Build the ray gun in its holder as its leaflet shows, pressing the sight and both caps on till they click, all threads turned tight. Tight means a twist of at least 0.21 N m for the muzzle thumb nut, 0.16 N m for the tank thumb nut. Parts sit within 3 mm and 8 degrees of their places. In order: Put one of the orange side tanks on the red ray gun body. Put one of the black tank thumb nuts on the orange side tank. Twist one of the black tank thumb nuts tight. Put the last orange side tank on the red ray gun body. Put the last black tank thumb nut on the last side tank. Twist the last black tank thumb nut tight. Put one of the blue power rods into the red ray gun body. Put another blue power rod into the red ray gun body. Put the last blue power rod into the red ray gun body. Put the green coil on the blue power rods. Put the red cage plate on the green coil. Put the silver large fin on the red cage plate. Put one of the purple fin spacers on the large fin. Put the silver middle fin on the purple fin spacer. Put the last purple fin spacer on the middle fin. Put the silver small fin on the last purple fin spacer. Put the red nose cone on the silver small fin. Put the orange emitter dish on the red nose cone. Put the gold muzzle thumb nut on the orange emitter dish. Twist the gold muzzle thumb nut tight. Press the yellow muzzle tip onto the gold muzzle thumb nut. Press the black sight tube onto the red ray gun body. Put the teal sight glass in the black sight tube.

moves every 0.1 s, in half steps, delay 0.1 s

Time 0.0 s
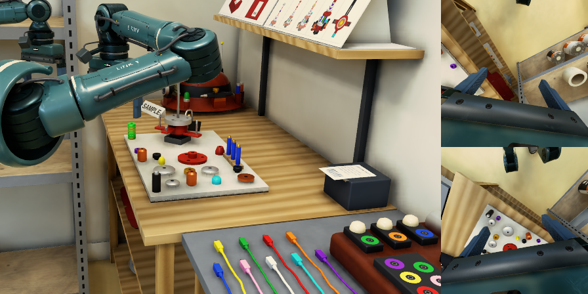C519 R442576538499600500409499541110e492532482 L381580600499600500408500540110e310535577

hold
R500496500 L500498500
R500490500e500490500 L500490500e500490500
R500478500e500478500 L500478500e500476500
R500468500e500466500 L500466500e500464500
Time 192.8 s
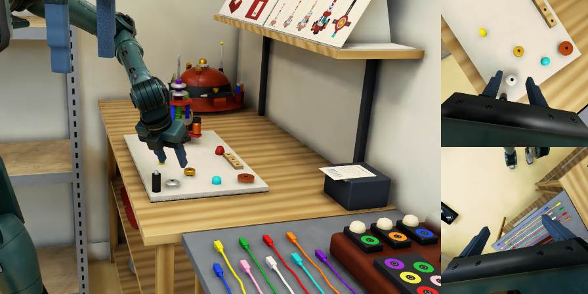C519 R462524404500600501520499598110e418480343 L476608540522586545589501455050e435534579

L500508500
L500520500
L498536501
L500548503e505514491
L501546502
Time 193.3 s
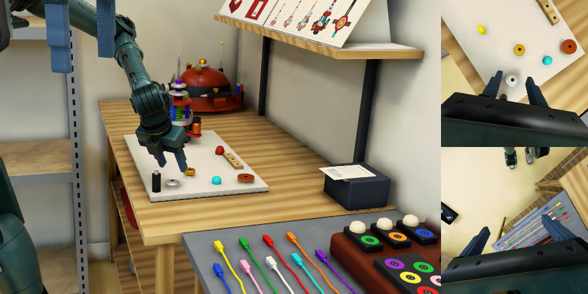C519 R462524404500600501520499598110e418480343 L476614540522586545589501455050e436537578

L503536500
L500524500
L500514500
hold
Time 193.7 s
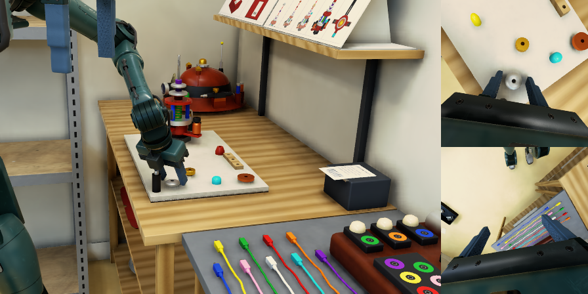C519 R462524404500600501520499598110e418480343 L476620540522586545589501455050e436539577

hold
L500500500500500500476
hold
hold
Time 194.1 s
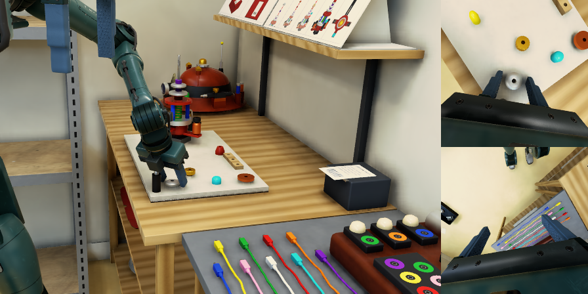C519 R462524404500600501520499598110e418480343 L476621540522586545589501455043e436539576

hold
hold
hold
L498498501
L498486501
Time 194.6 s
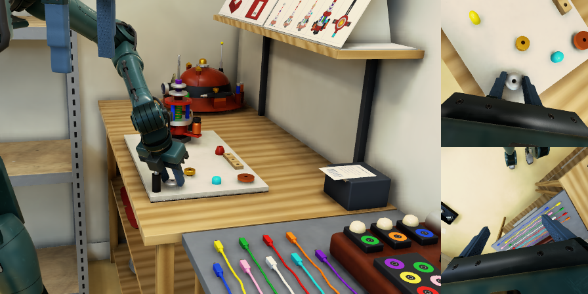C519 R462524404500600501520499598110e418480343 L476621540522586545589501455035e436539577

L498470507
L499454527500496500500
L498444551500492500500
L497436572500490500500
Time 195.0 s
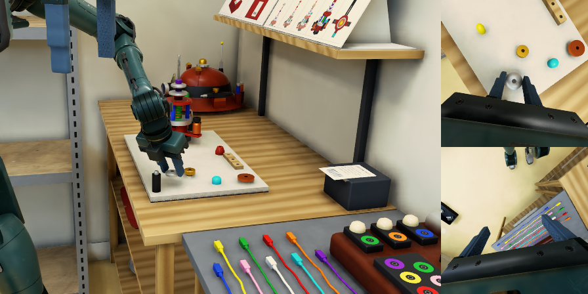C519 R462524404500600501520499598110e418480343 L476612546521586546590501457035e434532581

L495430582500490500500
L496426586500490500500
L496426586500490500500
L494426588500490500500
